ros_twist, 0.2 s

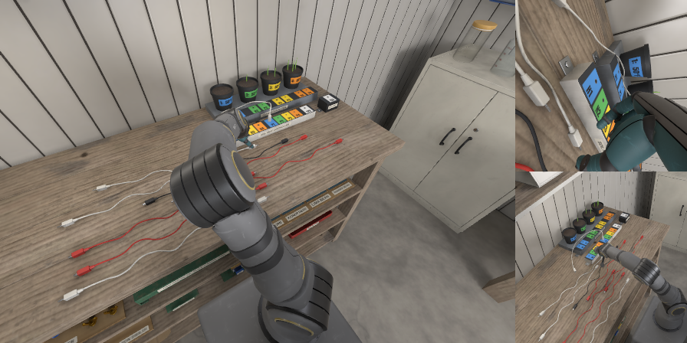R 540 -158 51, -7 -50 -87, 99 -14 0, 26, tips 13 12 104, 13 65 105, 6 37 62. Base. Head -30 49. Camera 7 119 571, 57 -34 -75, -51 -86 0

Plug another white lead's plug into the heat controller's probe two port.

twist: {linear: {x: -0.001, y: 0.002, z: 0.000}, angular: {x: -0.04, y: 0.02, z: 0.04}}
gripper: {position: 0.026}
thumb: {thumb_x: 0.000, thumb_y: 0.000, thumb_z: 0.000}
index: {index_x: 0.000, index_y: 0.000, index_z: 0.000}
middle: {middle_x: 0.000, middle_y: 0.000, middle_z: 0.000}
cmd_vel: {linear: {x: 0.000, y: 0.000}, angular: {z: 0.00}}
head: {pan: 0.00, tilt: 0.00}
